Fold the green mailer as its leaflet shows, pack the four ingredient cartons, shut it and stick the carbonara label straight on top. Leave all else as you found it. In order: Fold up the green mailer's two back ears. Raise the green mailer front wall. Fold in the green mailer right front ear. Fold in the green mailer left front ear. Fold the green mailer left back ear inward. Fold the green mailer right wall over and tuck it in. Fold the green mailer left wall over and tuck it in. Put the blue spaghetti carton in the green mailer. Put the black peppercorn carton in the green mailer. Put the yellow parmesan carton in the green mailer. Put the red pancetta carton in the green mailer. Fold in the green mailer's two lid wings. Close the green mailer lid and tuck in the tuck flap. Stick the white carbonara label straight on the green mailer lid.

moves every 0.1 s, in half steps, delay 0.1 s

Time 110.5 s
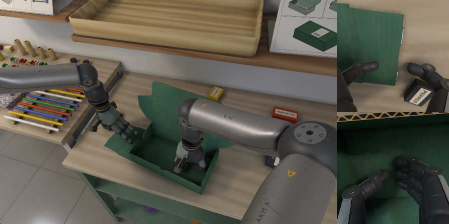C548 R508689350499600501412499547009t500485642i523512645m500512645r477513645e552583299 L429691392509599495413510548044t500532629i523398630m500470631r477401632e367589359

hold
hold
Rt500502500
Rm500500501 L506500499
Rt500501501i500501501m500501501r500500501
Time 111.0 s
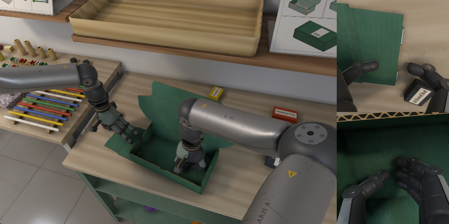C548 R508689350499600501412498547008t500486642i523512645m500512645r477513645e552583299 L429691392509599495413510548044t500532629i523398630m500470631r477401632e367589358

hold
L502498499
Rt500500501
hold
Rt500499501 L505508498
Ri500502501m500502501 L511520495
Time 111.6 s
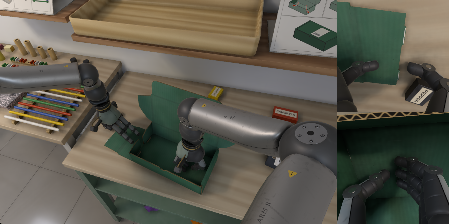C548 R508689350499600501412498547008t500486642i523512645m500512645r477513645e552583299 L430691392509599495413510548044t500532629i523398630m500470631r477401632e367589359

Rr500501501 L516518493
L521508488
R503522497 L526506484
L527506483
